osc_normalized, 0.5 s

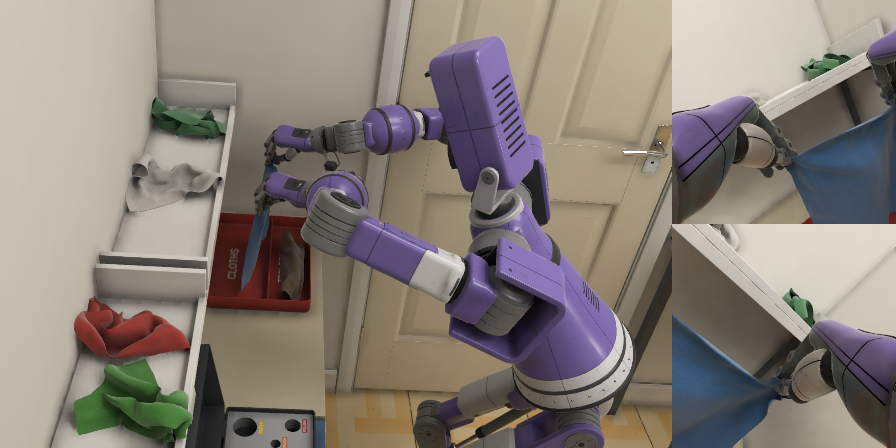R 614 -334 271, 49 -17 -86, 87 1 50, 0, tips 13 45 123, 21 50 126, 2 49 127, -13 46 122. L 572 -142 283, 48 -23 -85, -87 4 -50, 0, tips 14 -50 123, 24 -52 126, 4 -51 126, -13 -47 122. Base. Camera 242 1267 1305, 10 -80 -59, -98 -19 9

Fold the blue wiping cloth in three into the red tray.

[-0.149, -0.027, -0.041, 0.000, 0.000, 0.000, 1.00, 0.000, 0.000, 0.000, 0.000, 0.000, 0.000, 0.000, 0.000, 0.000, 0.000, 0.000, 0.000, -0.148, -0.030, -0.047, 0.000, 0.000, 0.000, 1.00, 0.000, 0.000, 0.000, 0.000, 0.000, 0.000, 0.000, 0.000, 0.000, 0.000, 0.000, 0.000, 0.000, 0.000, 0.000]
